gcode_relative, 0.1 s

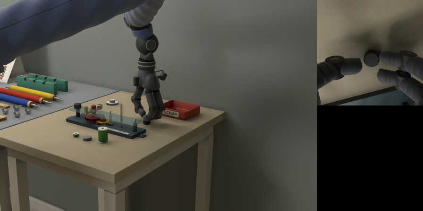R 817 -188 22, 0 0 -100, -23 -97 0, 22, tips 0 -23 157, 15 22 159, -15 21 159. Base. Camera -244 -1187 506, 72 64 -29, 67 -74 2

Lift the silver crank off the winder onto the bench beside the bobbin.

G91 G1 X-3.1 Y3.0 Z16.5 A0.0 B0.0 C-5.3 S57.9
M100 (thumb) 0.0 -3.2 6.9
M100 (index) 0.0 8.5 11.7
M100 (middle) 0.0 8.8 12.0
